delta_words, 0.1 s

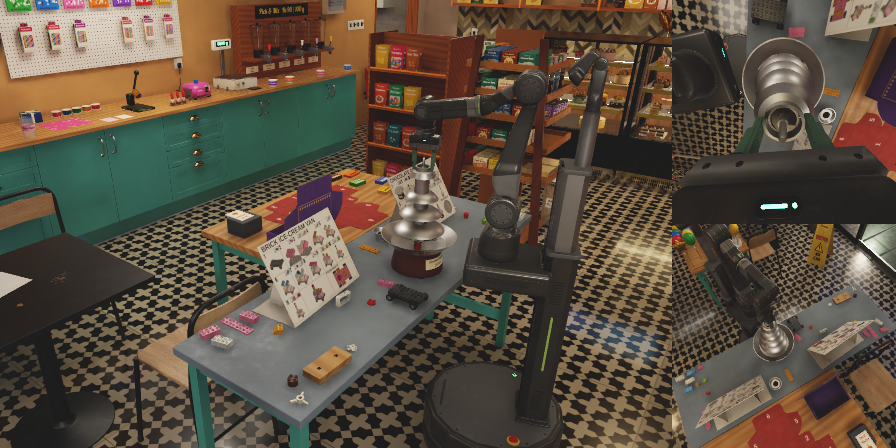R 330 662 2018, 0 100 0, -93 0 37, 57. Base. Camera 1093, 0 41 91, 100 0 0

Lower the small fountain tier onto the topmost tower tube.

R down 2 close 10 B500500500
